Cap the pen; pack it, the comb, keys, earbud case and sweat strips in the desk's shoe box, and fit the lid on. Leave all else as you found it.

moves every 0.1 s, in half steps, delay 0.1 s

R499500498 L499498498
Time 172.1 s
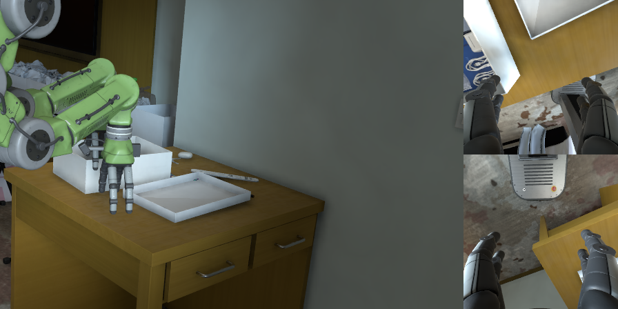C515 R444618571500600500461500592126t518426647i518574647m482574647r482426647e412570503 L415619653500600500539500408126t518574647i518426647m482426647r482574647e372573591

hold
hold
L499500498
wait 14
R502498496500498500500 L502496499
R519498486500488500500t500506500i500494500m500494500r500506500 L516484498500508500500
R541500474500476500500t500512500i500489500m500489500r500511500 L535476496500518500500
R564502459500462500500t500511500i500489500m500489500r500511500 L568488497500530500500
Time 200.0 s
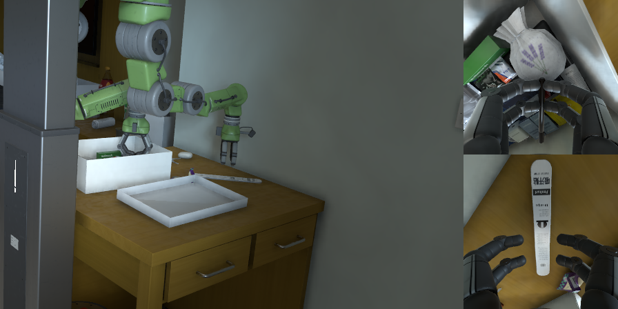C515 R513638747500600500505500400047t518468631i518531631m482531631r482469631e473571681 L430636728500600500600500503003t518510630i518492630m482492631r482511631e362593697

R501554494 L499512498i500499500m500499500r500501500
R502562496500500500500 Lt500502500i500498500m500499500r500502500
R500556497 L499484498t500502500i500498500m500498500r500502500
R500540497 L500452500t500503500i500497500m500497500r500503500
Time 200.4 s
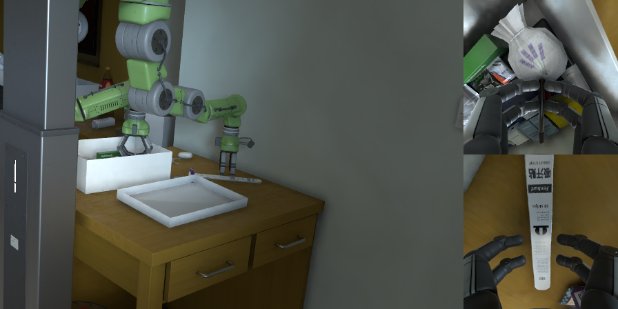C515 R513649747500600499505499400047t518468631i518531631m482531631r482469631e474574681 L430638728500600500600500503006t518512630i518490630m482491631r482513631e362594697

R499520498 L506424511500496500500t500508500i500491500m500490500r500508500
L516416528500488500500t500511501i500487500m500486500r500511500
L529432551500476500500t500509500r500509499
L541462574500466500500t500505500
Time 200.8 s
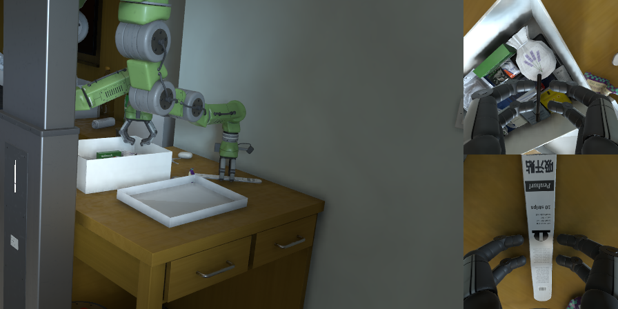C515 R513653747500600500505500400047t518468631i518531631m482531631r482469630e474576682 L432623732500600500600500509025t518521631i518481630m482481631r482521631e366587698

L550486590500462500500
Ri500501500 L554496595502460499500
R500502497m500501500 L553502593502458499500
L551508591503458500500e567490559
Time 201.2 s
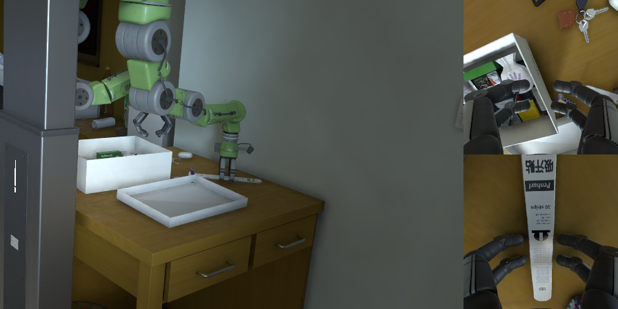C515 R513653747500600500504500400047t518468631i518531630m482531630r482469630e474576682 L443620750500600499593501536032t518524631i518476631m482476631r482524630e381582707

L549522588503462500500e561490557
L547542582503464498500
Rr500499501 L545556579503466498500
L544558575503468498500
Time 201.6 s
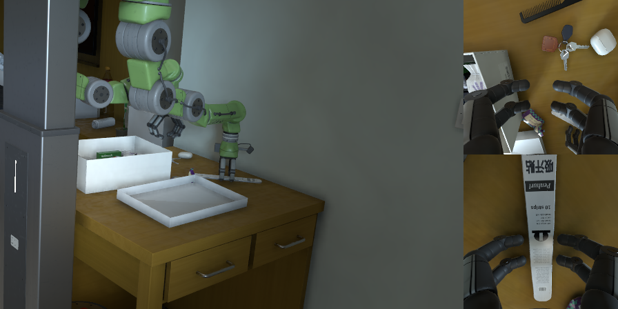C515 R513653747500600500505500400047t518468631i518531630m482531630r482469630e474576681 L453626768499600499580501560032t518524631i518476631m482476631r482524630e395580719

Rm500501501 L538552564503472498500
Ri500501501 L530544550503478498500
L518528531503486498500
L508512514
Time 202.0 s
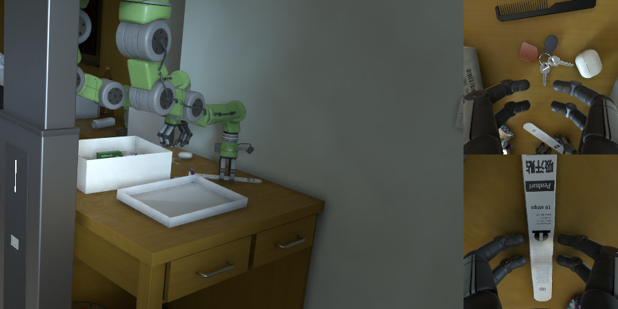C515 R513653747500600500505500400047t518468631i518532630m482532630r482469630e474576681 L460636781499600499567501574032t518524631i518476631m482476631r482524630e403582729

hold
hold
Rr500498501
L500500497
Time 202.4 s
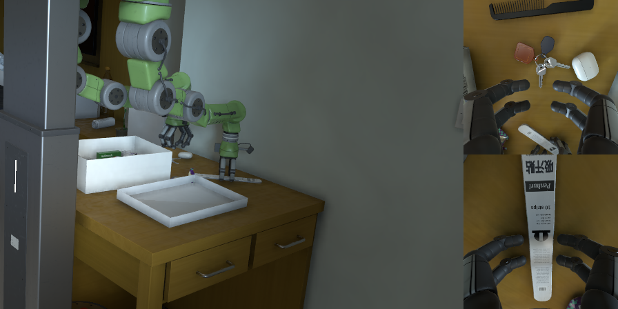C515 R513653747500600500505500400047t518468631i518532630m482531630r482469630e474576681 L461637782500600500567500575032t518524631i518476631m482476631r482524630e404582730

hold
L500500497
L500500497
L500500497
hold
Rm500501501
L499502498
L497522500
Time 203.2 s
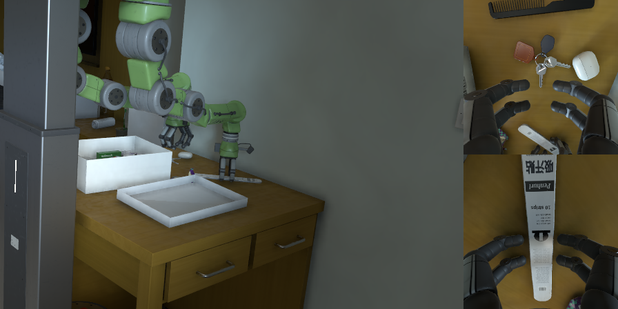C515 R513653747500600500505500400047t518468631i518532630m482531630r482469630e474576681 L461638781500600500567500575032t518524631i518476631m482476631r482524630e404582730

L497546500
Rr500498501 L497560500
Ri500500501 L498560501501502502500
L498548501
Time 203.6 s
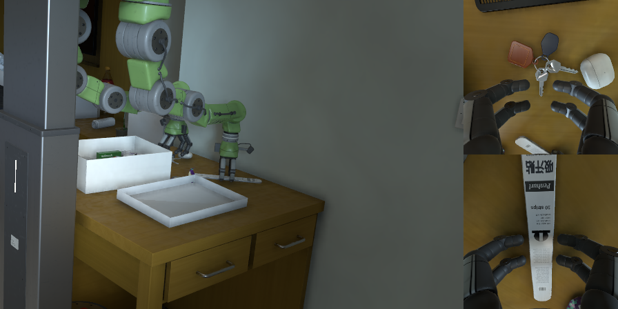C515 R513653747500600500505500400047t518468631i518532631m482531631r482469631e474576681 L461648782500600500567500575032t518524631i518476631m482476631r482524630e404585730

Rm500501501 L499532498
L499514498
hold
hold
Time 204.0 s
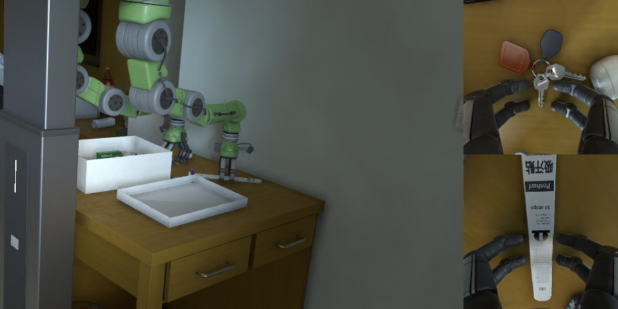C515 R513653747500600500505500400047t518468631i518531631m482531631r482468631e474576681 L461653782499600500567500574032t518524631i518476630m482476630r482524630e404588730

L499502498t500493500i500505500m500505500r500495500
hold
hold
Li500505500m500505500r500496500
L499502498t500499500i500505500r500496500
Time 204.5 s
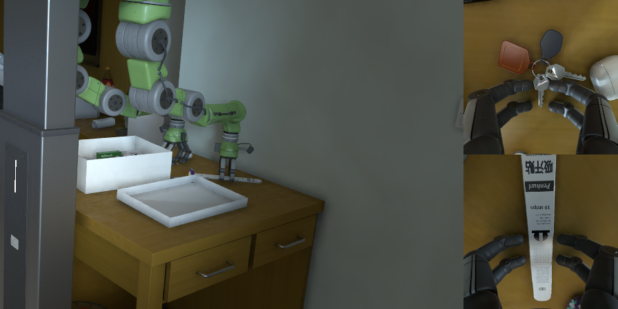C515 R513653747500600500504500400047t518468631i518531631m482531631r482468631e474576681 L461653782500600500567500574022t518518630i518481630m482480630r482520630e404588730

Lt500499500m500504500r500496500
Lt500503500i500499500m500504500r500496500
Ri500501501 Lm500504500r500496500
Lm500504500r500496500
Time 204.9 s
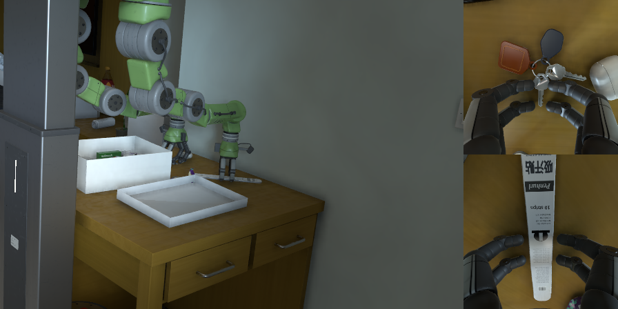C515 R513653747500600500504500400047t518468631i518531631m482531631r482468631e474576681 L461653782500600500567500574018t518518630i518483630m482485630r482516630e404588730

Ri500501501 Lm500504501r500496501
Ri500501500 Lm500504501r500496501
Rm500502500 Lm500504501r500496501
Lm500504500r500495500
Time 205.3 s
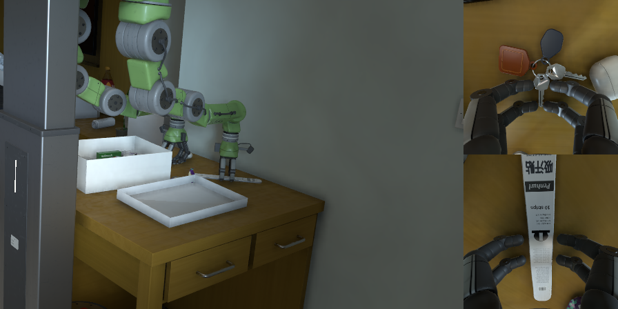C515 R513653747500600500504500400047t518468631i518531631m482531631r482468631e474576681 L461653782500600500567500574022t518520630i518482630m482489630r482511630e404588730

Lm500505500r500495500
Rr500499500 Lt500496500i500502500m500502499r500498499
Lt500494499i500505498m500505497r500495497
hold
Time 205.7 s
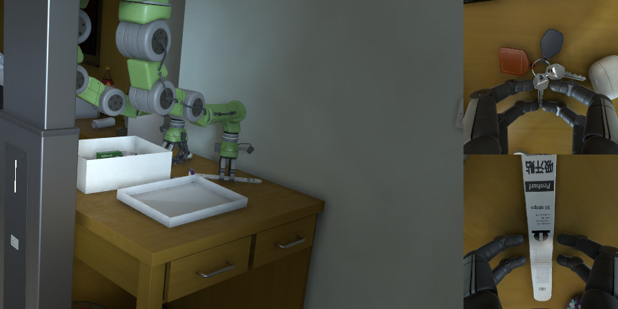C515 R513653747500600500505500400047t518468631i518532631m482532631r482468631e474576681 L461653782500600500567500574022t518520630i518482630m482491631r482509631e404588730

Rm500500501
hold
L498498497
Rr500500501 L498478497t500498499
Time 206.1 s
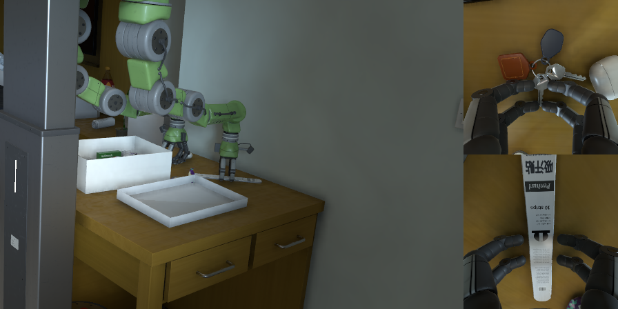C515 R513653747500600500505500400047t518468631i518531630m482532631r482468630e474576681 L461653782500600500567500574017t518516630i518484629m482491630r482510631e404588730

L498450494500498500500
L493418488500490500500i500504499m500506497r500494496
L484402479500480500500t500497498m500507496r500493495
L478394471500470500500i500505498m500508496r500492495
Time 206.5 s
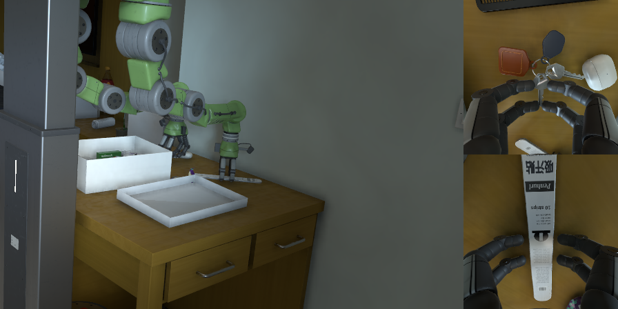C515 R513653747500600500505500400048t518468631i518532631m482532631r482468631e474576681 L460644781500600500565500576016t518516630i518484629m482491630r482510631e403585729

Rm500499501 L474394465498462501500t500496498i500506497m500508495r500491495
L470396460498460501500
Rm500499500 L466402458498458501500
L461418452498450501500e471460472
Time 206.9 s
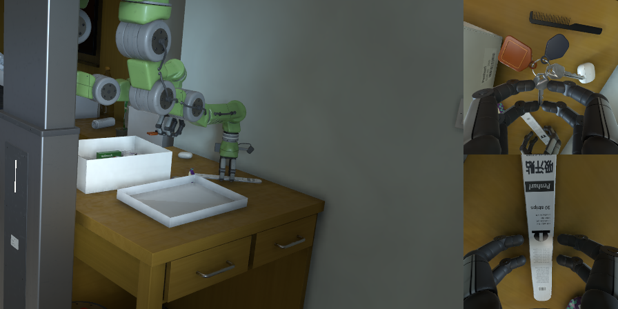C515 R513653747500600500505500400048t518468631i518532631m482532631r482468631e474576681 L455622774500600501545499589016t518516630i518484630m482491630r482510631e398577724

Ri500499500 L455438444498442501500e465482466
Rm500499500 L448464434500432497500e447504450
L443486428504424492500e433520438
L439496423501420492500e428526434
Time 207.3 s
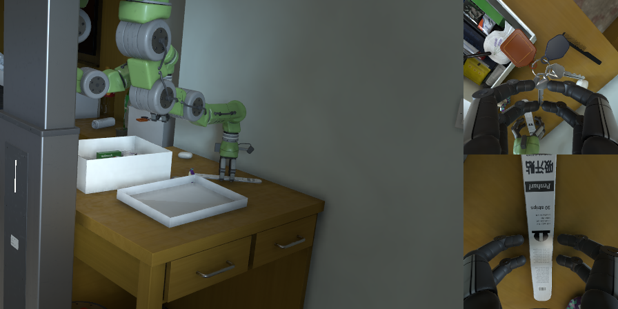C515 R513653747500600500505500400048t518468631i518532631m482532631r482468631e474576682 L446609763502600502505498600016t518516630i518484630m482491630r482510631e389573715

Re501500502 L439500423498420494500e433524441
L446514428494426499500e440510450
L454534439489436506500e451500462
L468566457489456508500
